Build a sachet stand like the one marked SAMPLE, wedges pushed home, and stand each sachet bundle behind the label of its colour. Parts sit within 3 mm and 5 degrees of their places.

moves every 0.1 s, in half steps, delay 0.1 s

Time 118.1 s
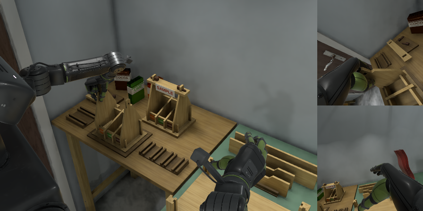C537 R535647398482555582584465542096t515488623i521606624m504606625r487607622l472604602e510677289 L430712545491599488582500443002t515462625i524445626m506444625r490457555l478458551e391654494

L498504498
L500504498
L500504498
L498502498
L498500498
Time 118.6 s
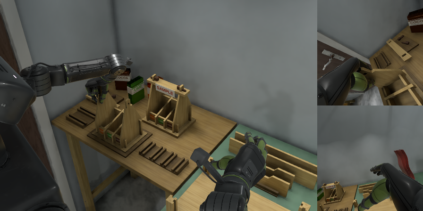C537 R535647398482555582584465542096t515488623i521606624m504606625r487607622l472604602e510677289 L430715545491599488582500443002t515462625i524445626m506444625r490457555l478458551e391655494

hold
hold
L500502498
L500508498
L498510498
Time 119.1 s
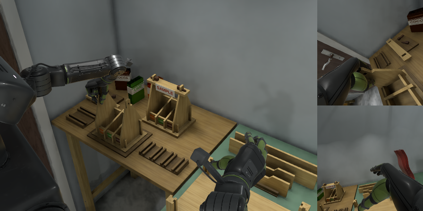C537 R535647398482555582584465542096t515488623i521606624m504606625r487607622l472604602e510677289 L430716545491599488582500443002t515462625i524445626m506444625r490457555l478458551e391655493

L498510498
L500510498
L499508496
L499504496
hold
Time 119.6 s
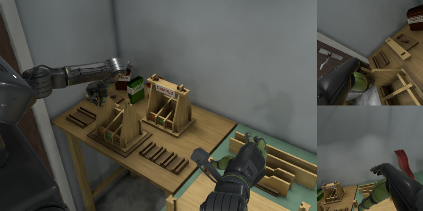C537 R535647398482555582584465542096t515488623i521606624m504606625r487607622l472604602e510677289 L430719545492599489582500443002t515462625i524445626m506444625r490457555l478458551e392656493

L498502498
hold
hold
hold
L498498498
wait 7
Lt503482494i497510496m500507497
Lt501495498i499503499m500502499
Lt500501500i500499500m500499500
Lt500503500i500497500m499497500
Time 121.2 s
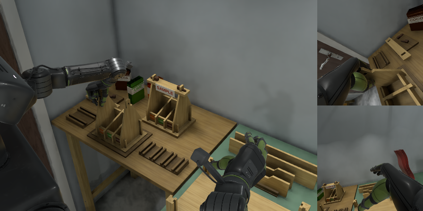C537 R535647398482555582584465542096t515488623i521606624m504606625r487607622l472604602e510677289 L430719545491599488582500443004t515463625i524445626m507443625r490457555l478458551e392656493

Lt500505500i500493500m500495500r500500501
Lt500506499i500491499m500493500r500501502l500501501
Lt500504499i500495499m500497500r500502506l500502505
Li500499500r500501504l500501504
Lr500501506l501501506
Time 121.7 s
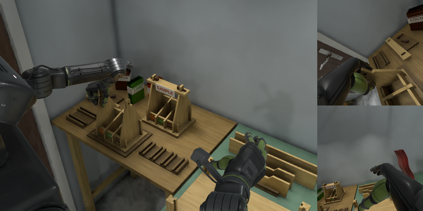C537 R535647398482555582584465542096t515488623i521606624m504606625r487607622l472604602e510677289 L430719545491599488582500443018t514469624i524436625m506437625r490459560l478460554e392656493

Lt501499500r500501505
L497494497l501501504
L491488488
L485478477r500500501
L479468468
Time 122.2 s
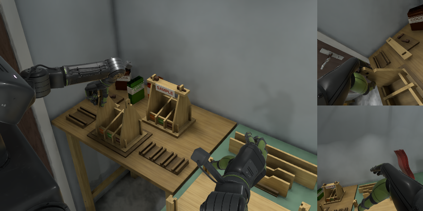C537 R535647398482555582584465542096t515488623i521606624m504606625r487607622l472604602e510677289 L429717543491599489582500443016t515468624i524437626m506438625r490460565l479461559e390656493

L476462464
L479464468
L484470473
L490482484
hold
